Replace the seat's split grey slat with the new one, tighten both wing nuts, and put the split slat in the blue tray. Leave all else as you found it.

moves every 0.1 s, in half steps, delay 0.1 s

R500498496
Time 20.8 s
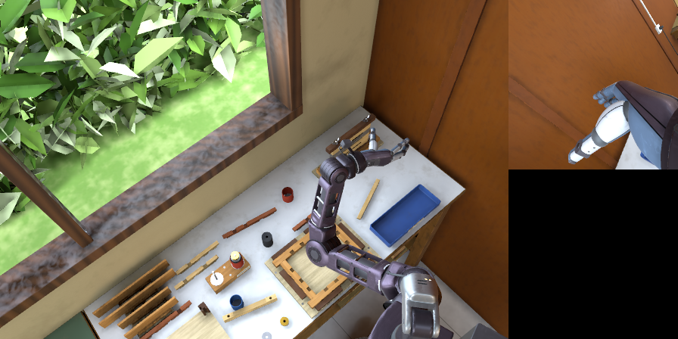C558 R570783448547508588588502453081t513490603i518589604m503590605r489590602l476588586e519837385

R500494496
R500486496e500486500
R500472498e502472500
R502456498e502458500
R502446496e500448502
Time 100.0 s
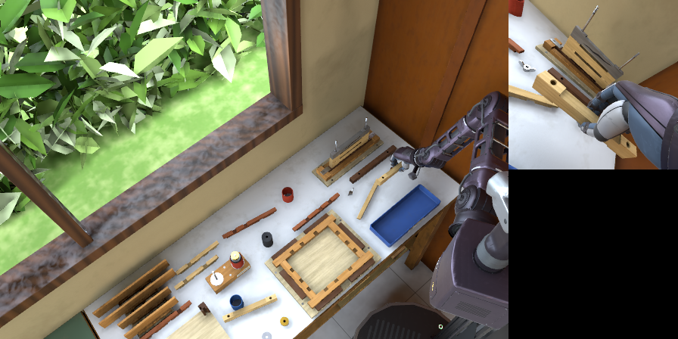C558 R597874472497600504439495579011t513526604i520550605m506550605r492535547l482535543e640772452

R513584487
R504562494
R498534498
R498516498
hold
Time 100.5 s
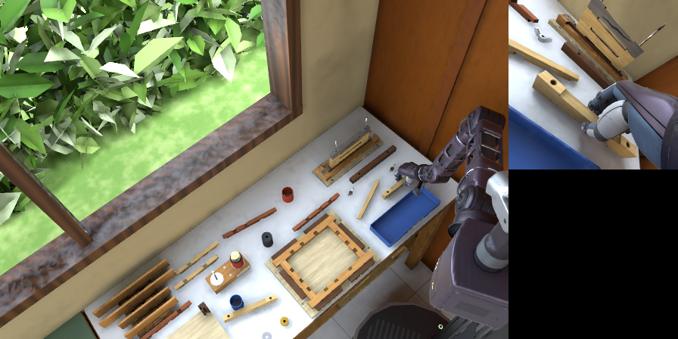C558 R600890469497600504439496579011t513526604i520550605m506550605r492535547l482535543e637784451

hold
hold
Rt500514496m499493497r499501499
R498498500502500502500
R496498500
hold
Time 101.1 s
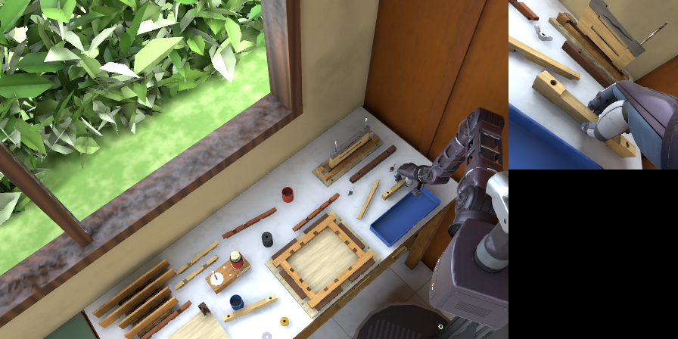C558 R600890469497600504439495579011t513526604i520550605m505550605r491536547l482535543e637784451

hold
hold
Rt501511497i499495498m500495498
R500500498t500504499i500498499m500498499
Rt500499500i500501500m500501500
Rt500497500i500503500m500503500
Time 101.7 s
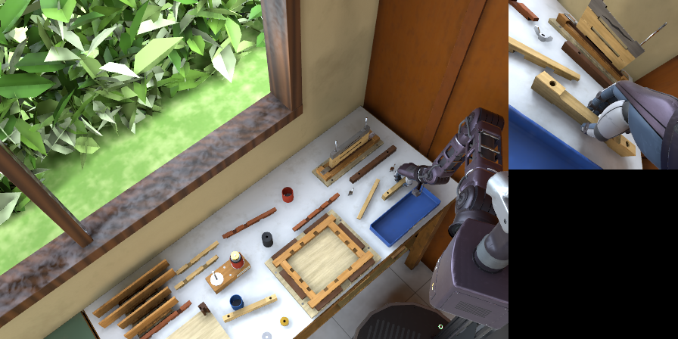C558 R600890470497600505439494579013t513526605i520551605m506551605r491536547l482535543e636784451

R498500500t500495500i500505500m500505500
Rt500490500i500510500m500511500r500499503l500499503
Rt500493500m500509500
Rt500497500m500505500r500498506l501499505
R498490498r500499503l501499503
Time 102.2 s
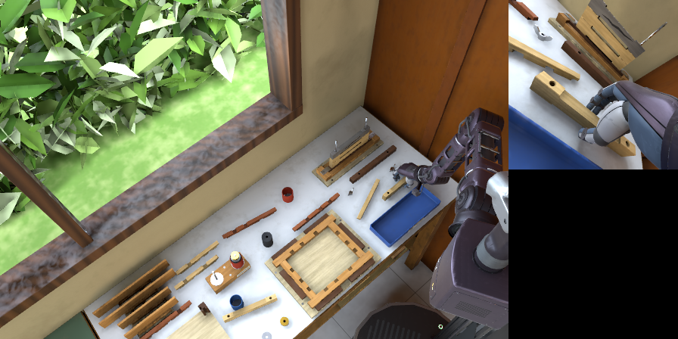C558 R600890470497600504439494579032t512517605i520561605m506562605r491535550l482534546e636784451

R498460498l500500501
R492428502r500500502l500500501
R473412516l501499502
R452416529l501499502
R431426542498500500500r500500502
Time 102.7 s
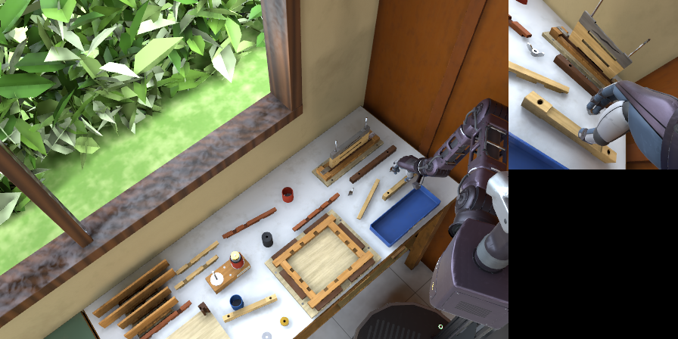C558 R597877472497600505440494579032t512517605i520562605m506562605r491534554l482533549e639775452

R419432549l500500501
R413436554498498498500
R413438554
R413438556
R415444555
